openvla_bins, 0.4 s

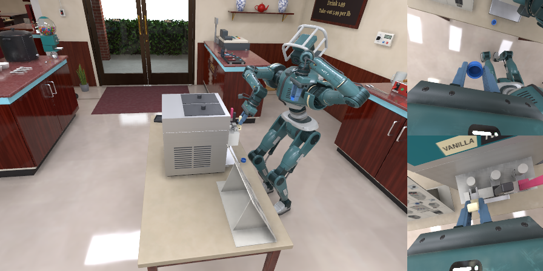R 217 -82 1394, -49 78 40, -15 -52 84, 17. L 476 -200 1226, -9 85 52, -14 -52 84, 34. Base. Camera 944, 3 -85 -52

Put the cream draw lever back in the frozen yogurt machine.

127 131 129 128 128 128 0 128 128 128 128 128 128 1 128 128 128
